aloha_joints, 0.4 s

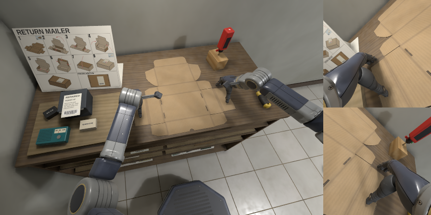R joints 37 56 -75 68 37 -61 31, 625 -210 838, -7 0 -100, 100 0 -7, 96, tips 15 -12 123, 21 106 124, 4 107 125, -13 107 122, -28 104 102. L joints 40 54 -71 67 38 -60 24, 626 243 838, -7 0 -100, -100 1 7, 96, tips 15 12 123, 21 -106 124, 4 -107 125, -13 -107 122, -28 -104 102. Torso joints 595. Base. Camera 239 217 1473, 48 -12 -87, -20 -98 2
[0.699, 0.950, -1.242, 1.171, 0.660, -1.052, 0.412, 1.00, 0.015, 0.012, 0.123, 0.021, -0.106, 0.124, 0.004, -0.107, 0.125, -0.013, -0.107, 0.122, -0.028, -0.104, 0.102, 0.644, 0.977, -1.305, 1.189, 0.639, -1.059, 0.544, 1.00, 0.015, -0.012, 0.123, 0.021, 0.106, 0.124, 0.004, 0.107, 0.125, -0.013, 0.107, 0.122, -0.028, 0.104, 0.102, 0.595, 0.000, 0.000, 0.000]

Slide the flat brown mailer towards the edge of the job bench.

[0.723, 0.948, -1.268, 1.204, 0.666, -1.066, 0.428, 1.00, 0.015, 0.012, 0.123, 0.021, -0.106, 0.124, 0.004, -0.106, 0.125, -0.013, -0.107, 0.122, -0.028, -0.104, 0.102, 0.667, 0.979, -1.333, 1.219, 0.650, -1.073, 0.559, 1.00, 0.015, -0.012, 0.123, 0.021, 0.106, 0.124, 0.004, 0.106, 0.125, -0.013, 0.107, 0.122, -0.028, 0.104, 0.102, 0.594, 0.000, 0.000, 0.000]
